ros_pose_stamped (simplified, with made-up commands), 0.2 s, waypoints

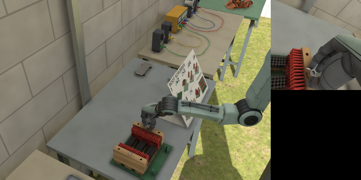R 442 332 948, 0 0 -100, 99 -13 0, 22, tips 19 34 149, 31 75 150, 8 75 150, -14 51 69. Base. Camera -284 935 1942, 63 -45 -63, -57 -82 1
pose: {position: {x: 0.4421, y: 0.3319, z: 0.9476}, orientation: {x: 0.751, y: 0.660, z: 0.000, w: 0.000}}
gripper: {position: 0.0217}
thumb: {thumb_x: 0.0191, thumb_y: 0.0345, thumb_z: 0.1490}
index: {index_x: 0.0306, index_y: 0.0755, index_z: 0.1505}
middle: {middle_x: 0.0085, middle_y: 0.0750, middle_z: 0.1504}
ring: {ring_x: -0.0138, ring_y: 0.0509, ring_z: 0.0686}
base: {forward: 0.0000, left: 0.0000, turn_left: 0.000}

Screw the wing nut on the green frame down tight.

pose: {position: {x: 0.4421, y: 0.3327, z: 0.9473}, orientation: {x: 0.748, y: 0.663, z: -0.001, w: 0.001}}
gripper: {position: 0.0246}
thumb: {thumb_x: 0.0191, thumb_y: 0.0341, thumb_z: 0.1490}
index: {index_x: 0.0306, index_y: 0.0779, index_z: 0.1495}
middle: {middle_x: 0.0085, middle_y: 0.0778, middle_z: 0.1505}
ring: {ring_x: -0.0138, ring_y: 0.0481, ring_z: 0.0786}
base: {forward: -0.0002, left: 0.0000, turn_left: 0.000}
